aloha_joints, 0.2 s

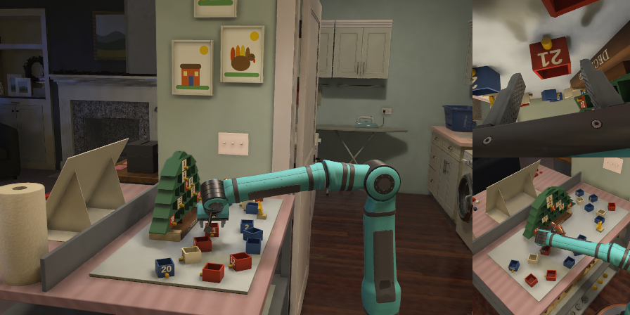R joints -22 -1 101 -46 82 96, 669 73 72, 28 -65 -71, 92 40 0, 65. Base. Camera 71 1576 638, 31 -93 -19, -95 -32 2
[-0.380, -0.014, 1.760, -0.799, 1.425, 1.675, 0.59, 0.000, 0.000, 0.000]

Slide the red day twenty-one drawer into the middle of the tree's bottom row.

[-0.375, -0.013, 1.767, -0.798, 1.416, 1.674, 0.59, 0.000, 0.000, 0.000]
